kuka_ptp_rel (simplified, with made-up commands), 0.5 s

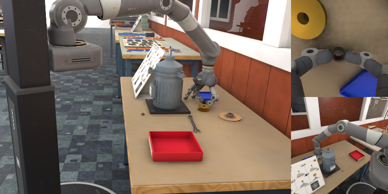R joints 8 74 6 57 -24 58 -108, 762 -67 12, -1 0 -100, -2 100 0, 19, tips 0 -24 158, 30 112 166, 0 19 160, -30 112 167. Torso joints 762. Base. Camera -317 -1035 488, 55 77 -31, 82 -57 4

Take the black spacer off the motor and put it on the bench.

PTP_REL {A1 -0.09, A2 0.89, A3 0.01, A4 -0.82, A5 -0.03, A6 -0.07, A7 0.05}
GRIP(24.2)
SET_thumb({thumb_x 0.0, thumb_y -5.7, thumb_z 0.8})
SET_index({index_x 0.0, index_y 0.8, index_z -1.8})
SET_middle({middle_x 0.0, middle_y 6.3, middle_z 1.6})
SET_ring({ring_x 0.0, ring_y 1.6, ring_z -0.9})
